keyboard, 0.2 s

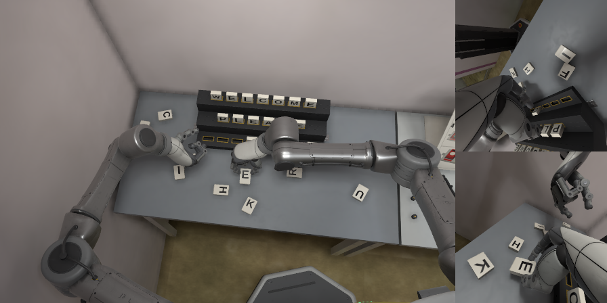R -12 1180 371, -2 98 -21, -99 1 10, 17, tips 15 26 134, 16 72 135, 7 47 74, -11 44 66. L -150 1068 439, 49 50 72, -37 -62 69, 22, tips 14 -24 134, 16 -78 136, 7 -47 80, -11 -44 71. Base. Camera 2088, -5 94 35, 100 6 0

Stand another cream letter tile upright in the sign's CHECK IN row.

R> a8 r20 w23 i15 l2 x15 thumb 0 5 -1 index 0 -4 -2 middle 0 0 -3 ring 0 1 -2 L> a19 f17 s9 i1 e14 j9
